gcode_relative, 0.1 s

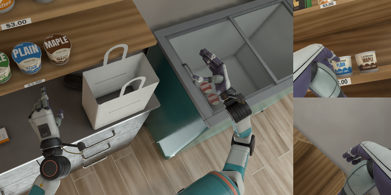R 494 -297 1298, 72 69 5, 68 -72 15, 93, tips 15 -10 122, 21 103 119, 4 105 123, -13 105 119, -28 101 98. L 593 224 1215, 80 -41 -44, -56 -24 -79, 65, tips 15 10 122, 16 -103 119, 6 -37 87, -9 -31 78, -19 -32 70. Camera 203 293 2103, 28 -37 -89, -46 -86 22

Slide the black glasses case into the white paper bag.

T2 G91 G1 X-3.3 Y-3.2 Z-13.5 A-0.1 B1.5 C-1.0 S64.7
